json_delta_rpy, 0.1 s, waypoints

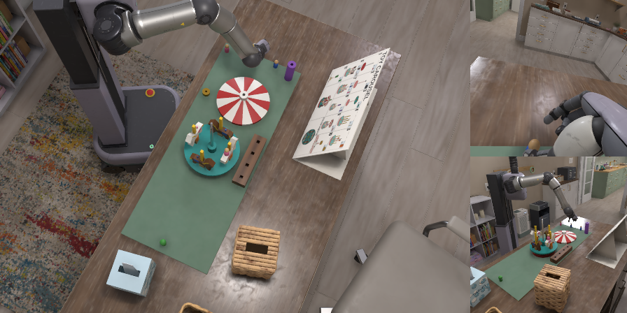R 540 -11 75, -26 43 -86, 86 51 -1, 25, tips 13 13 104, 12 65 106, 6 37 62, -8 34 55. Base. Camera 318 -1050 1671, 6 35 -93, 100 -9 4

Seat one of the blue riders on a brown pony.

{"arm": {"position": {"x": -0.9, "y": 0.4, "z": -2.6}, "rotation": {"roll": 0.0, "pitch": 0.0, "yaw": -0.1}, "grip": 0.32, "thumb": {"thumb_x": -0.1, "thumb_y": -0.5, "thumb_z": -0.1}, "index": {"index_x": 0.0, "index_y": -0.1, "index_z": 0.0}, "middle": {"middle_x": 0.0, "middle_y": 0.0, "middle_z": 0.1}, "ring": {"ring_x": 0.0, "ring_y": 0.0, "ring_z": 0.1}}, "base": {"forward": 0.1, "left": 0.2, "turn_left": 0.0}}
